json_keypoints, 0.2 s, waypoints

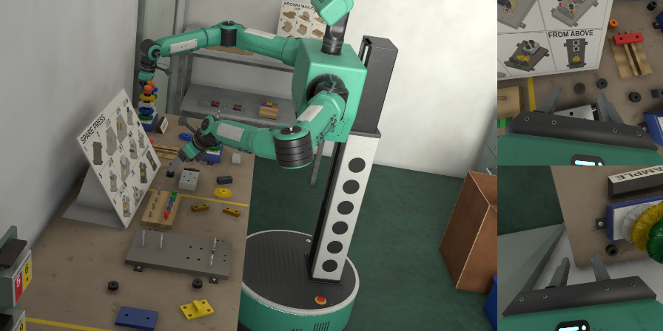R 741 -252 867, 9 0 -100, 8 100 0, 42. L 548 281 856, 52 -24 -82, -42 -91 0, 73. Base. Camera 489 2007 1771, -9 -89 -46, -99 3 15
{"right": {"points": [729.4, -251.9, 986.3, 738.2, -283.5, 866.7, 743.0, -221.3, 866.9]}, "left": {"points": [485.3, 309.5, 953.9, 528.2, 238.8, 855.4, 567.3, 322.8, 855.7]}, "base": [0.0, 0.0, 0.000]}

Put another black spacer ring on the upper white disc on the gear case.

{"right": {"points": [743.8, -248.6, 970.7, 752.6, -280.4, 851.2, 757.9, -218.2, 851.3]}, "left": {"points": [485.3, 309.8, 954.1, 528.1, 238.9, 855.6, 567.2, 322.9, 855.7]}, "base": [0.0, 0.2, 0.000]}
